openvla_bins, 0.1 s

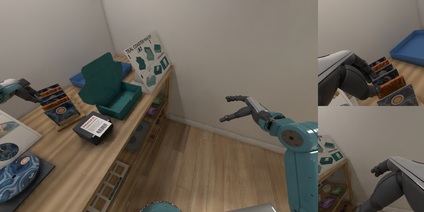R 280 11 481, -57 13 81, 49 -74 46, 96, tips 15 -12 123, 21 106 124, 4 106 125. L -492 -33 466, 3 36 93, 72 64 -27, 17, tips 15 -31 125, 21 -63 125, 4 -62 125. Base. Camera 516, 0 -68 -73

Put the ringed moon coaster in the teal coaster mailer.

128 133 134 127 128 128 255 128 128 128 128 128 128 128 128 128 128 132 132 128 128 128 46 128 128 128 128 128 128 128 128 128 128 128 128
